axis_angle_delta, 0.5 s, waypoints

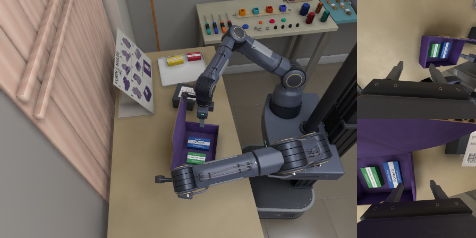R 490 -5 911, 1 0 -100, -14 -99 -1, 72. L 548 350 1001, -5 -34 -94, -12 -93 34, 70. Base. Camera 525 707 1928, 7 -57 -82, -100 -4 -5

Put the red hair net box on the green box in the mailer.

right position: -1.4 -19.7 -0.3; rotation: -0.48 0.87 0.12 0.3
left position: 0.0 0.0 0.0
base: 0.0 0.0 0.0
